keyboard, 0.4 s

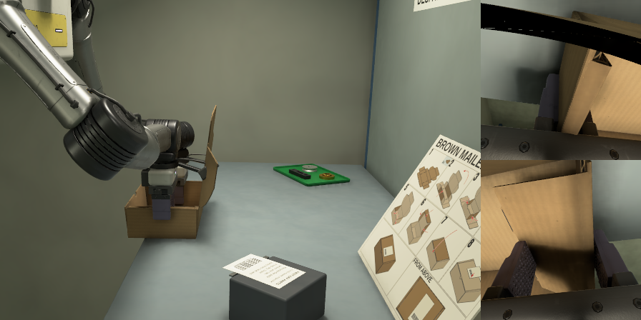R -168 371 1114, 0 100 4, 0 4 -100, 63. L -164 409 1318, 0 100 1, 0 1 -100, 9. Base. Camera 1253, 0 22 98, 100 -2 0

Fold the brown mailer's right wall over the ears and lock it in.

R> f1 w1 k1 x1 L> x4
